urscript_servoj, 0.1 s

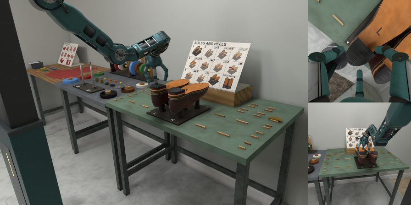R joints 11 40 65 41 -110 78, 593 -24 197, 13 0 -99, 20 -98 3, 88, tips 0 -52 152, 45 26 152, -45 26 153. Torso joints 820. Base. Camera -317 -905 553, 66 66 -35, 69 -72 -6
servoj([0.1841, 0.6928, 1.1410, 0.7076, -1.9214, 1.3592])
rq_move(104)
set_thumb([0.000, -0.052, 0.152])
set_index([0.045, 0.026, 0.152])
set_middle([-0.045, 0.026, 0.153])
set_torso([0.820])
set_base([0.000, 0.000, 0.0000])

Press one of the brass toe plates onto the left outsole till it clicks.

servoj([0.1861, 0.6639, 1.2105, 0.7146, -1.9230, 1.3605])
rq_move(103)
set_thumb([0.000, -0.053, 0.152])
set_index([0.045, 0.027, 0.152])
set_middle([-0.046, 0.026, 0.153])
set_base([0.000, 0.000, 0.0001])
